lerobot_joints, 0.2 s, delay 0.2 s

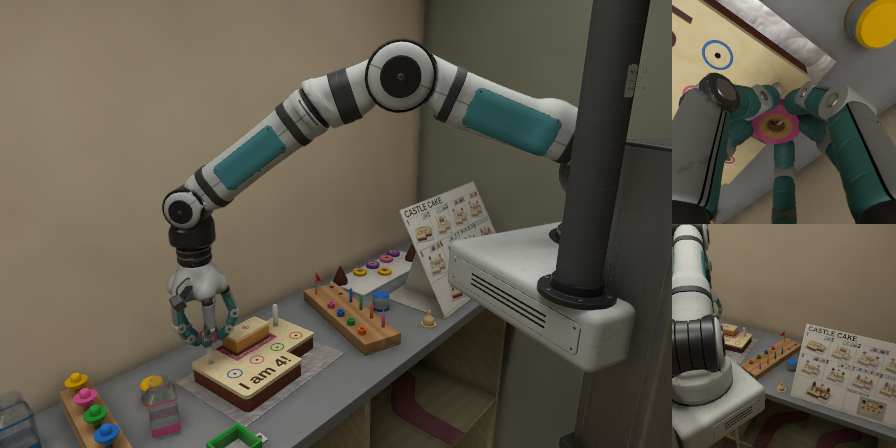R joints -61 59 67 0 53 51, 386 592 965, 0 0 -100, 98 18 0, 31, tips 0 -19 146, 13 -4 146, 11 15 146, -19 26 146, -31 -10 146. Torso joints 809. Camera -439 674 1441, 87 -37 -31, -40 -92 -1
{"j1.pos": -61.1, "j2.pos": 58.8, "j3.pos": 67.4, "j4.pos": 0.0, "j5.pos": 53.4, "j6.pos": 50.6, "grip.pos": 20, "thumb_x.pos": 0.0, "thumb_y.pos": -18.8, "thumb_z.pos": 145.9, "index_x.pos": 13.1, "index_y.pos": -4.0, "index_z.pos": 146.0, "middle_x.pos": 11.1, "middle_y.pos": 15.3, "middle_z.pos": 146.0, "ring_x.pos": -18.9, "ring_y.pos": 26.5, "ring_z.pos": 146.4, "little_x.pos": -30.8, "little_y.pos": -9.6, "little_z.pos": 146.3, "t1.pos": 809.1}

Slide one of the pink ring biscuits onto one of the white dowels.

{"j1.pos": -61.1, "j2.pos": 63.0, "j3.pos": 65.8, "j4.pos": 0.1, "j5.pos": 50.8, "j6.pos": 50.6, "grip.pos": 10, "thumb_x.pos": 0.0, "thumb_y.pos": -12.2, "thumb_z.pos": 142.8, "index_x.pos": 3.7, "index_y.pos": 0.7, "index_z.pos": 140.0, "middle_x.pos": 4.2, "middle_y.pos": 7.9, "middle_z.pos": 141.3, "ring_x.pos": -11.3, "ring_y.pos": 16.1, "ring_z.pos": 142.0, "little_x.pos": -17.8, "little_y.pos": -5.1, "little_z.pos": 141.4, "t1.pos": 809.1}
